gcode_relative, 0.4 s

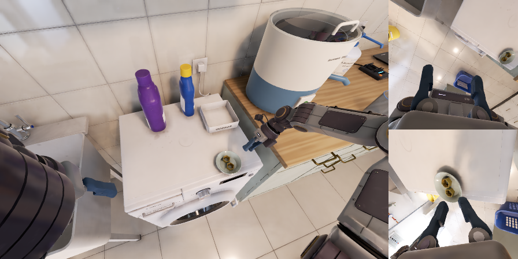R 347 -397 946, 14 54 -83, -22 -80 -56, 20. L 359 79 1218, 0 0 -100, 0 -100 0, 72. Base. Camera 220 -42 1488, 48 -33 -81, -57 -82 0

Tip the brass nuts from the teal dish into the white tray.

T1 G91 G1 X-1.9 Y-2.4 Z-5.2 A0.6 B-0.1 C-0.4 S19.8
